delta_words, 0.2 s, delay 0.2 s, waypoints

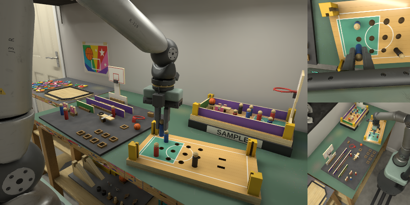R 28 265 537, -1 100 0, 92 1 -39, 14. Base. Camera 1221, 0 33 94, 100 -1 0

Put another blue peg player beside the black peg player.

R right 70 down 13 near 29 ccw 1 tipright 1 close 14
